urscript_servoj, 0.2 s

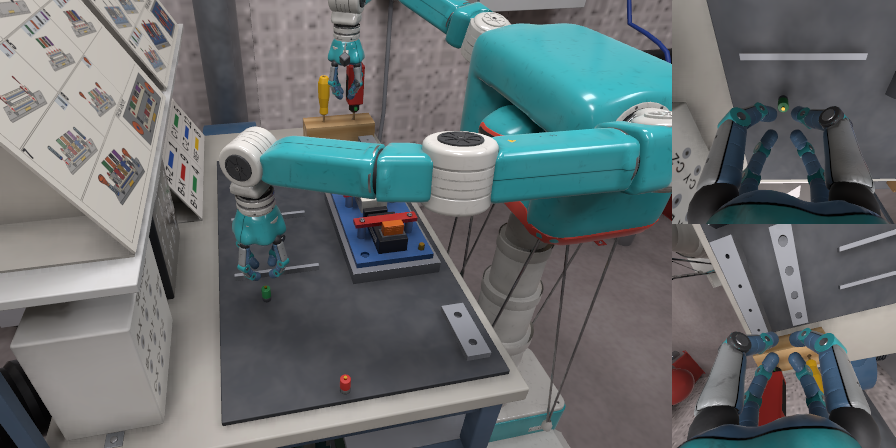R joints 93 85 -75 122 -71 89 -63, 370 -310 200, 0 0 -100, 50 -87 0, 20, tips 0 -17 123, 17 0 123, 0 16 123, -17 0 123. L joints 91 24 -83 40 -81 85 -103, 615 152 87, -1 -1 -100, -71 -70 1, 26, tips 0 20 123, 19 0 123, 0 -19 123, -19 0 123. Torso joints 457. Base. Camera 625 780 636, -17 -79 -60, -98 21 1
servoj([1.6223, 1.4827, -1.3082, 2.1365, -1.2361, 1.5568, -1.0918]) # right
rq_move(214) # right
set_thumb([0.000, -0.017, 0.123]) # right
set_index([0.017, 0.000, 0.123]) # right
set_middle([0.000, 0.016, 0.123]) # right
set_ring([-0.017, 0.000, 0.123]) # right
servoj([1.5904, 0.4268, -1.4432, 0.6923, -1.4076, 1.4919, -1.7936]) # left
rq_move(203) # left
set_thumb([0.000, 0.020, 0.123]) # left
set_index([0.019, 0.000, 0.123]) # left
set_middle([0.000, -0.019, 0.123]) # left
set_ring([-0.019, 0.000, 0.123]) # left
set_torso([0.457])
set_base([0.000, 0.000, 0.0000])

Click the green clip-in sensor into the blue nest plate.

servoj([1.6232, 1.4799, -1.3086, 2.1351, -1.2369, 1.5579, -1.0899]) # right
set_thumb([0.000, -0.017, 0.122]) # right
set_middle([0.000, 0.016, 0.122]) # right
servoj([1.5831, 0.4246, -1.4449, 0.6906, -1.4102, 1.4836, -1.7950]) # left
rq_move(202) # left
set_index([0.020, 0.000, 0.123]) # left
set_middle([0.000, -0.020, 0.123]) # left
